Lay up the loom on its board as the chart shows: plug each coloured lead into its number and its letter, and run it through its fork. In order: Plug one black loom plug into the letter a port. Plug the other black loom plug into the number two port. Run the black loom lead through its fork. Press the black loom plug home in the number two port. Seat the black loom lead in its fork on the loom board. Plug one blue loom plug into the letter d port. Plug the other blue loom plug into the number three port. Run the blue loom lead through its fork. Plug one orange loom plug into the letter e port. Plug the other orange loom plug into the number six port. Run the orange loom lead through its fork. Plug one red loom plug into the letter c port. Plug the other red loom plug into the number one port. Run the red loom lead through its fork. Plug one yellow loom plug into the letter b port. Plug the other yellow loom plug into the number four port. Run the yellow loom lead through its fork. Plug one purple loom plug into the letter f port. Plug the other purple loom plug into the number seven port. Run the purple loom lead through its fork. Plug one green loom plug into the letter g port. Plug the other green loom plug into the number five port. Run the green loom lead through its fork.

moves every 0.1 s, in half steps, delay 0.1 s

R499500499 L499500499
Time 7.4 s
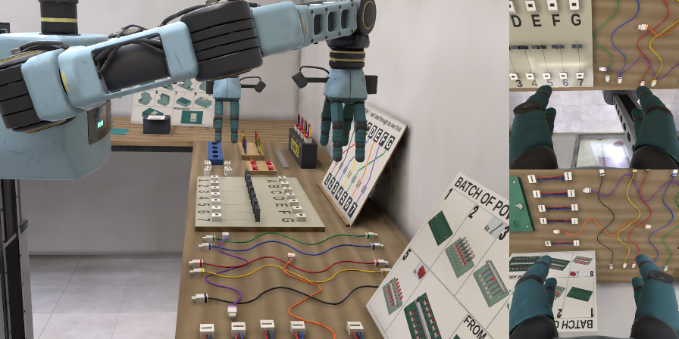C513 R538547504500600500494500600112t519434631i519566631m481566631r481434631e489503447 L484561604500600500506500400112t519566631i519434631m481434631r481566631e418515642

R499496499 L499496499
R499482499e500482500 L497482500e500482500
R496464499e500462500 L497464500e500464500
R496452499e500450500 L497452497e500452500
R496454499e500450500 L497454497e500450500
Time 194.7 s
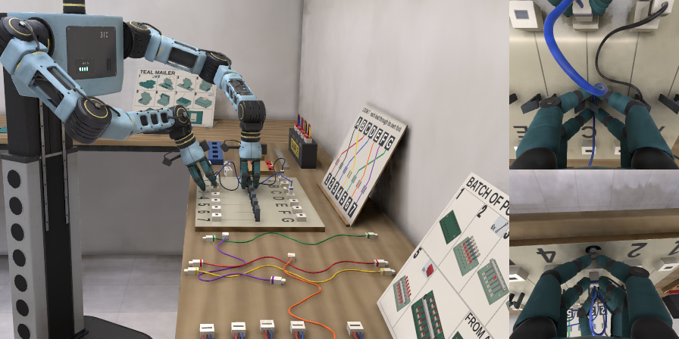C513 R467614683545589511491493599009t519487631i519512631m481513631r481488631e397558615 L499615688500600500492500600002t518509630i519491630m481490630r481509630e466533752

R497504500i500509500m500487489r500512489 Lt500504500i500494500m500495500r500505500
Rm500489492r500510492 Lt500498500i500500499m500501500r500500499
Rt500497501m500492495r500508495 Lt500496500i500502500r500498500
Rm500494497r500506497 Li500502500
Rt500496501m500497498r500504498 Lr500499500
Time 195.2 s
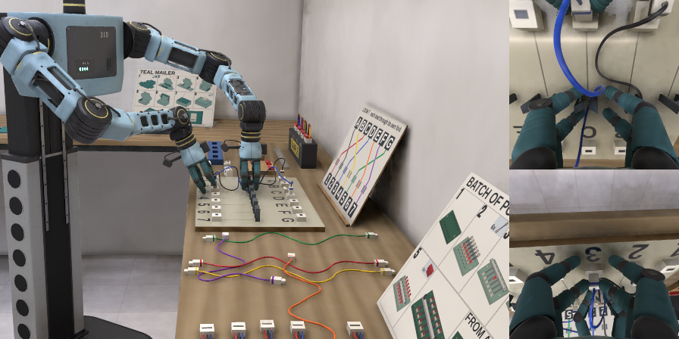C513 R468615683545589510491493599037t518474630i519528631m481514626r481486626e397558616 L499615688500600500492500600025t518521631i519479631m481479631r481521631e466533752

Rt500496501m500499500r500501500
Rt500496501m500501501r500499501
Rm500504502r500496502
Rm500506502r500494502
Rm500509503r500491503
Rm500510503r500491503
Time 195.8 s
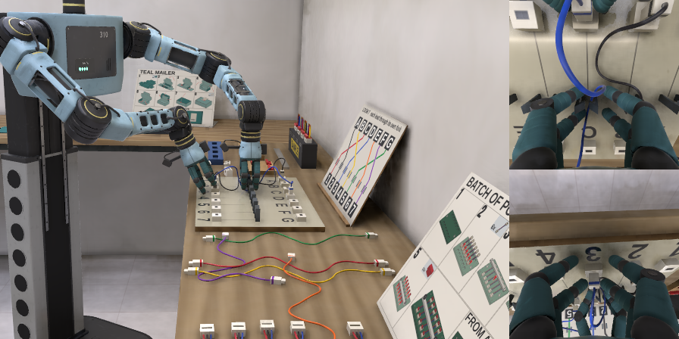C513 R467614683545589510491493599041t518471631i519528631m481518628r481482628e397558616 L499615688500600500492500600023t518519631i519480631m481480631r481520631e466533752

Rr500493502
Rr500495501
Rt501499500
hold
Rm500501500
R496502499 L497500500
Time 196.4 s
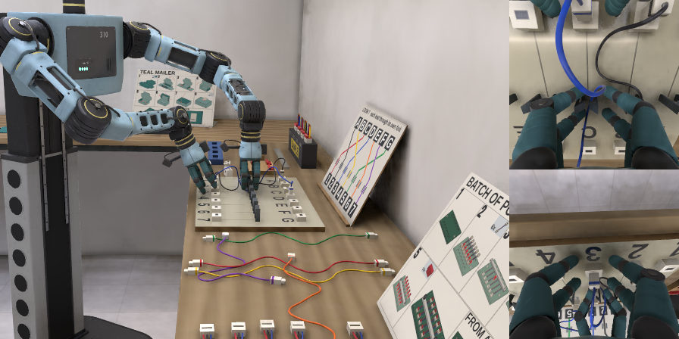C513 R467614683545589510491493599041t519471631i519528631m481527631r481472631e397558616 L499615688500600500492500600023t518519631i519480631m481480631r481520631e466533752

R490494499t500499500 L497492500
R482484496t500500499 L497480500
R469466495t500501500e498492473 L499462499
R459450494 L499446499
R456438494 L499430501
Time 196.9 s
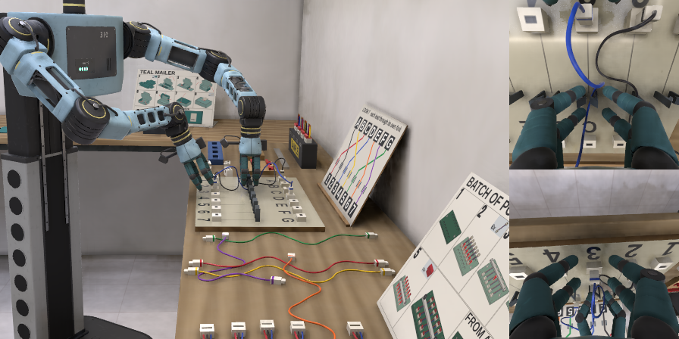C513 R464610682545588511491493599040t519471631i519528631m481528631r481472631e397558613 L499610687500600500492500600023t518519631i519480631m481480631r481520631e466532753

R460430495 L497414500
R472420495 L497396500
R484414499 L499384499
R493426499 L500396500
R497444500 L499422501
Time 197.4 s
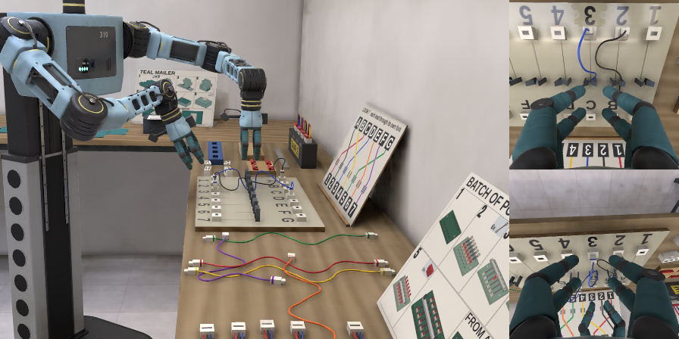C513 R457594681545588511491493599040t519472631i519528631m481528631r481472631e397555607 L499589688501600500492500600023t518519631i519480631m481480631r481520631e467525757

R497468500 L497456500
L497480500
hold
hold
hold
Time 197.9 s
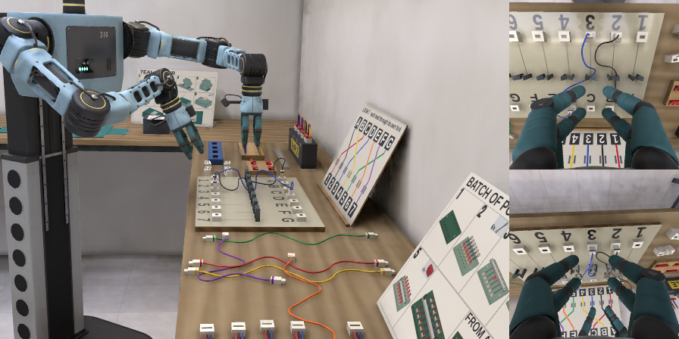C513 R457588681545589511491493599040t519472631i519528631m481528631r481472631e399552607 L498581688500600500492500600023t518519631i519480631m481480631r481520631e467522757

hold
B502497501
B504492503
B508487506
L498500496500500500500 B511481509
B514475511
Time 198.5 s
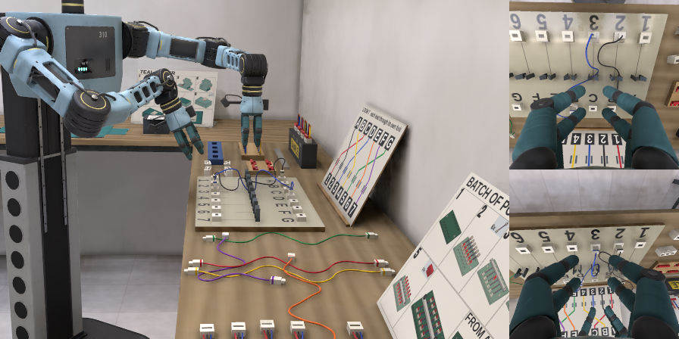C513 R458588678545589511490493599040t519472631i519528631m481528631r481472631e400552604 L499581685500600500491500600023t518519631i519480631m481480631r481520631e467522755

B517470513
B520466515
L497502497 B523462518
B525457520
B528453521
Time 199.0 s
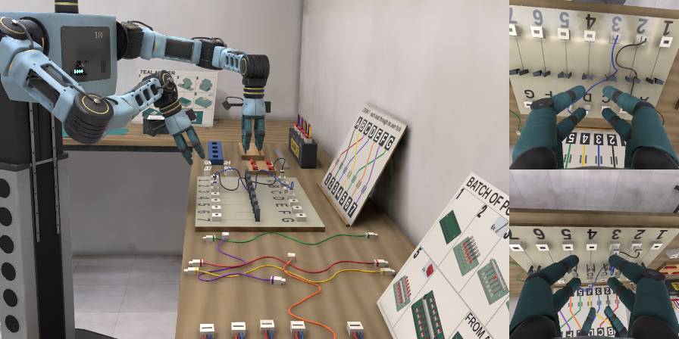C513 R459588662544589514484493598040t519472631i519528631m481528631r481472631e406552587 L500581672500600500485500599023t518519631i519480631m481480631r481520631e464522741

B530449522
B532446524
B533444526
B535442527
B536440527
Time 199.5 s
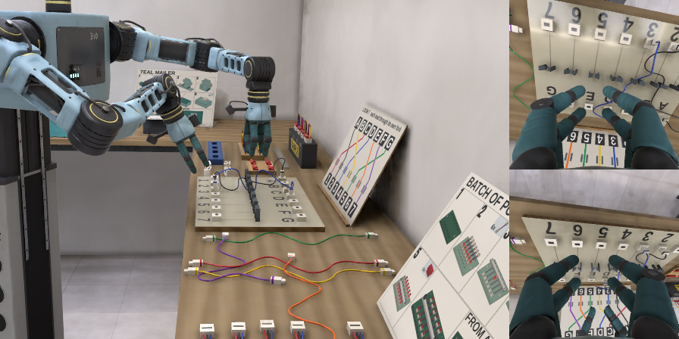C513 R464588637543589518475493597040t519472631i519528631m481528631r481472631e417552559 L504581651500600500476500597023t518519631i519480631m481480631r481520631e462522717

B536439528
B537438528
B538438528
B537438528
R500502500 B536439528
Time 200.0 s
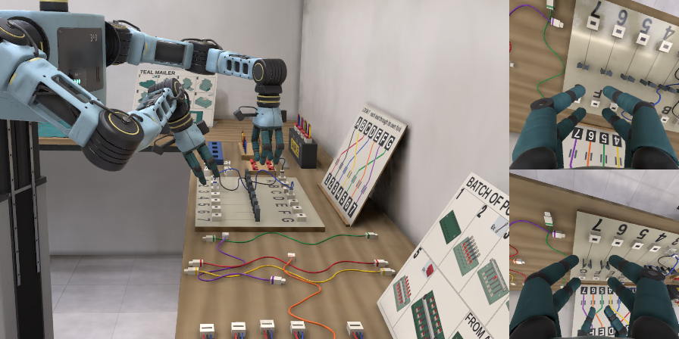C513 R472588609541589522465493593040t519472631i519528631m481528631r481472631e434552526 L510581627500600500466500594023t518519631i519480631m481480631r481520631e461522688

B536440527
B535442526
B533444525
B532446524
B530449523
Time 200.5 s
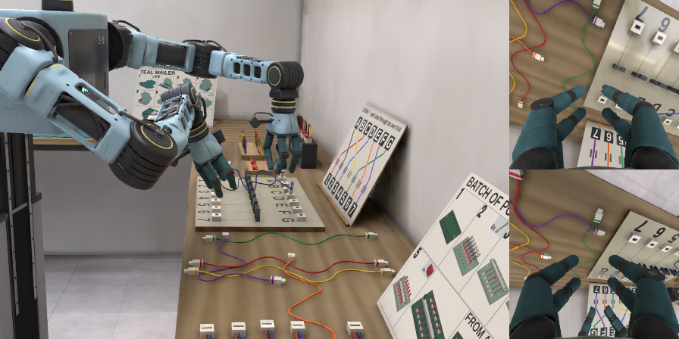C513 R483588584538589526456493589040t519472631i519528631m481528631r481472631e453552497 L519581605500600500457500590023t518519631i519480631m481480631r481520631e464522661

B528453522
B525457520
B523462517
B520466515
B517470513
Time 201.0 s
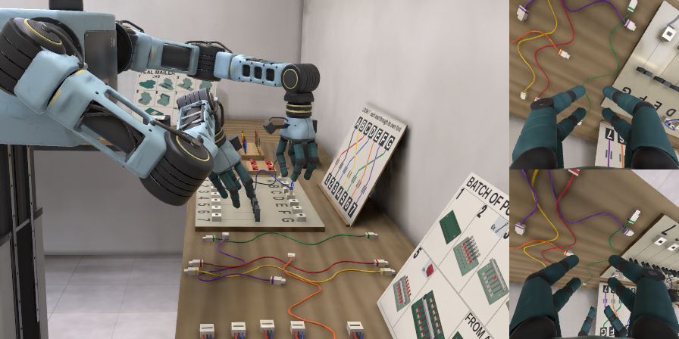C513 R492588566536589529449493586040t519472631i519528631m481528631r481472631e470552476 L527581589500600500450500587023t518519631i519480631m481480631r481520631e468522640

B514475511
B511481509
B508487506
B504492503
hold
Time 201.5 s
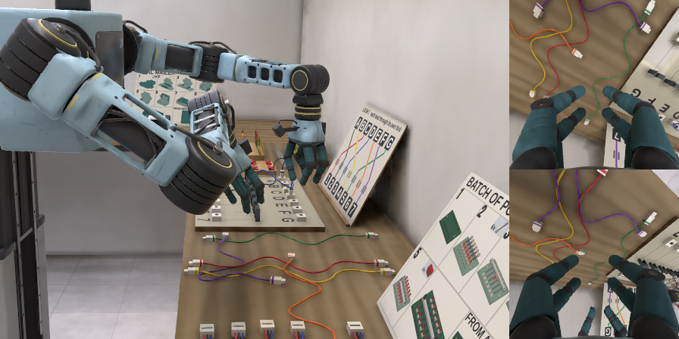C513 R497588558535589530446493584040t519472631i519528631m481528631r481472631e479552466 L531581582500600500447500585023t518519631i519480631m481480631r481520631e470522630

hold
hold
hold
hold
hold
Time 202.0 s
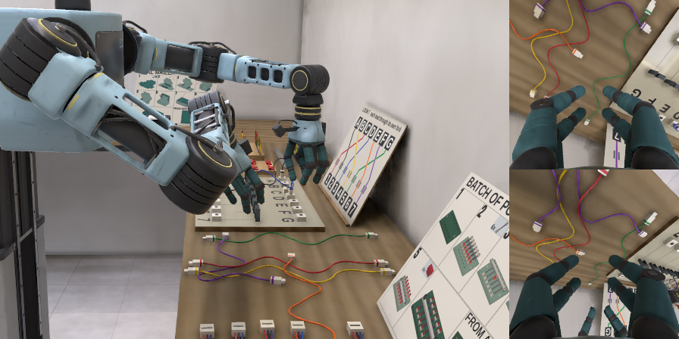C513 R497588558535589530446493584040t519472631i519528631m481528631r481472631e480552466 L531581582500600500447500585023t518519631i519480631m481480631r481520631e470522630

hold
R507502481490494499500t500503500i500498500m500498500r500502500 L496502496
R517506459480486498500t500505500i500495500m500495500r500505500 L496502490
R535508423465472499500t500505500 L494502483
R546512394452462498500t500505500i500495500m500495500r500505500 L492502476
R554512377443456501500t500505500i500495500m500495500r500504500 L489502473
